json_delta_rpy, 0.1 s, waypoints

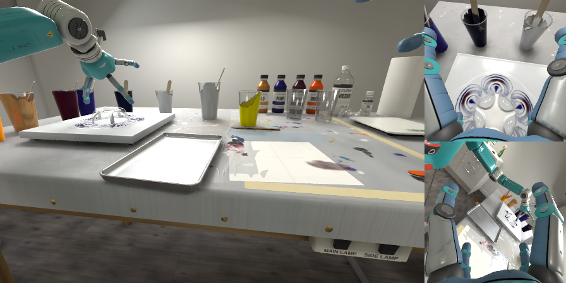R 441 -167 1010, -18 97 -17, 98 19 1, 126, tips 0 -73 123, 72 0 123, 0 72 123, -72 0 123. L 742 406 882, 78 13 -61, 54 -63 55, 126, tips 0 93 109, 92 0 110, 0 -92 111, -92 0 110. Camera 172 13 901, 94 13 -32, 14 -99 0

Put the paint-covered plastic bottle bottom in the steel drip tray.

{"right": {"position": {"x": 0.0, "y": 0.2, "z": 0.4}, "rotation": {"roll": 0.0, "pitch": -0.1, "yaw": 0.0}}, "left": {"position": {"x": -6.0, "y": -1.0, "z": -20.2}, "rotation": {"roll": 0.0, "pitch": 0.1, "yaw": 0.0}, "thumb": {"thumb_x": 0.0, "thumb_y": -0.5, "thumb_z": 0.6}, "index": {"index_x": 0.7, "index_y": 0.0, "index_z": -0.2}, "middle": {"middle_x": 0.0, "middle_y": -1.2, "middle_z": -0.3}, "ring": {"ring_x": -0.8, "ring_y": 0.0, "ring_z": 0.0}}}
